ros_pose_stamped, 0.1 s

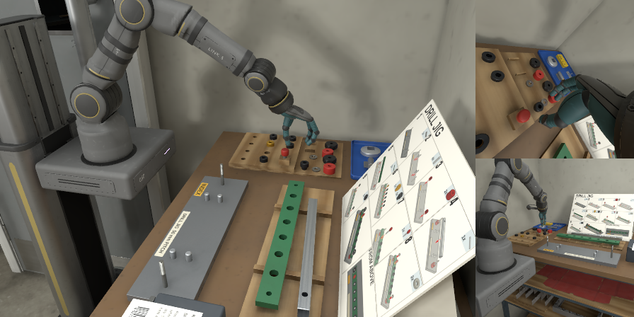R 567 114 92, -2 0 -100, 92 38 -1, 41, tips 13 12 105, 20 66 105, 5 66 105. Base. Camera 666 -793 534, -25 84 -48, 96 26 -4
pose: {position: {x: 0.5674, y: 0.1139, z: 0.0917}, orientation: {x: -0.556, y: -0.831, z: 0.002, w: 0.008}}
gripper: {position: 0.0411}
thumb: {thumb_x: 0.0128, thumb_y: 0.0125, thumb_z: 0.1046}
index: {index_x: 0.0199, index_y: 0.0660, index_z: 0.1052}
middle: {middle_x: 0.0052, middle_y: 0.0663, middle_z: 0.1051}
base: {forward: 0.0000, left: 0.0000, turn_left: 0.000}

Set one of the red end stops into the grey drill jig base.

pose: {position: {x: 0.6144, y: 0.1669, z: 0.0873}, orientation: {x: -0.647, y: -0.763, z: 0.002, w: 0.003}}
gripper: {position: 0.0406}
thumb: {thumb_x: 0.0131, thumb_y: 0.0121, thumb_z: 0.1045}
index: {index_x: 0.0198, index_y: 0.0660, index_z: 0.1052}
middle: {middle_x: 0.0052, middle_y: 0.0658, middle_z: 0.1050}
base: {forward: -0.0001, left: 0.0001, turn_left: 0.000}
